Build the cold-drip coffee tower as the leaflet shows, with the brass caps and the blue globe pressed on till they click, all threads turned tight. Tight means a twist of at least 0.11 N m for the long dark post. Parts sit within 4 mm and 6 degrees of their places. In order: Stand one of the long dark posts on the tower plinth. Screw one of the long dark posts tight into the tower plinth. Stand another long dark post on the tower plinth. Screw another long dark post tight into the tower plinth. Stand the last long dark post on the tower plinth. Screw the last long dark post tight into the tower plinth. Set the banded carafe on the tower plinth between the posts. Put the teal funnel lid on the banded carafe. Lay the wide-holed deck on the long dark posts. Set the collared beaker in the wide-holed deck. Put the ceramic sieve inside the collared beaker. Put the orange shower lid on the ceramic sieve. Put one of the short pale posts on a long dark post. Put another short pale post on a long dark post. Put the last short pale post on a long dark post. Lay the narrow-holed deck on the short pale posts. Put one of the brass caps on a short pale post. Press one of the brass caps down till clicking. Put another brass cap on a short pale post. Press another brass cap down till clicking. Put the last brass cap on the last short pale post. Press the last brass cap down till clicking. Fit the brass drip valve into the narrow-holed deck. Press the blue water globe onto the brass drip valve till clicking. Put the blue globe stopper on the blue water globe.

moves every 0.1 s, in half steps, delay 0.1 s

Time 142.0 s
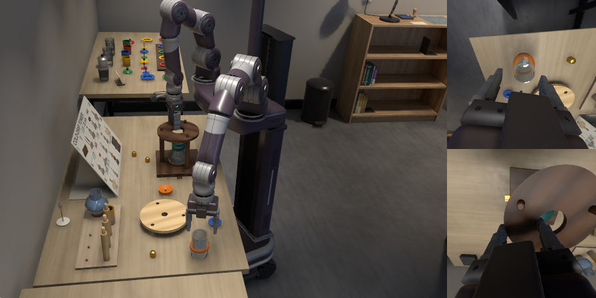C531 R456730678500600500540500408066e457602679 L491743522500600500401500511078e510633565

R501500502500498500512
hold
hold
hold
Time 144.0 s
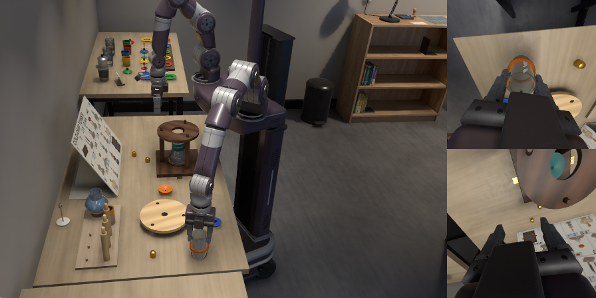C531 R438716689500600500503500400078e457592698 L490755523499600500401499512055e508643563

hold
hold
R500500504 L500498504
hold
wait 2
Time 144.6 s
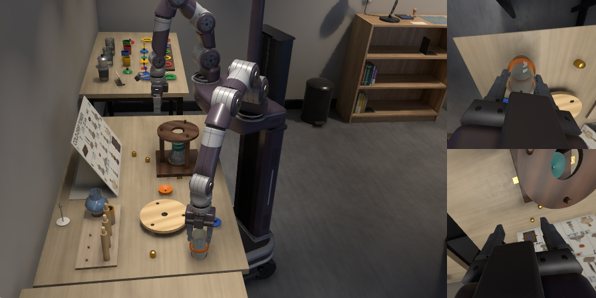C531 R437716689500600500503500400078e456592698 L490755524500600500401500512055e507643563

L498472517
L495446537
L489438563
L484442589500502500500
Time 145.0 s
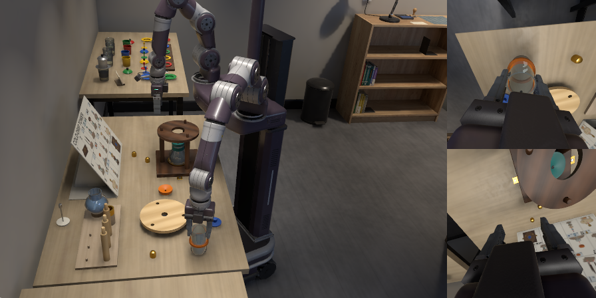C531 R437716689500600500503500400078e456592698 L489750527499600500401500512055e507637566

L481444602
L482446604502502499500
L482448604
L482450604503502501500
